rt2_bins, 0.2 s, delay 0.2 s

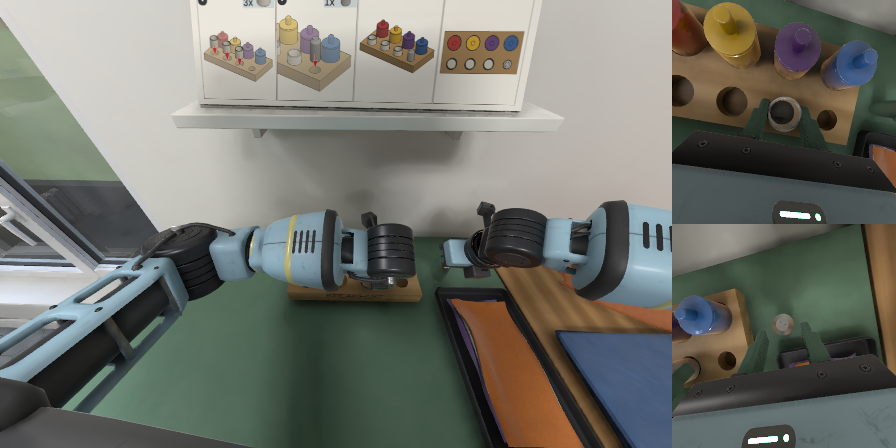R 562 -212 80, 46 5 -88, 11 -99 0, 46. L 516 -25 70, 46 5 -89, 11 -99 0, 41. Base. Head 8 42. Camera 193 12 506, 74 10 -67, 14 -99 0

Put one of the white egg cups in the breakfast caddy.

0 128 128 128 128 128 128 149 128 128 123 128 128 128 172 128 128 128 128 128
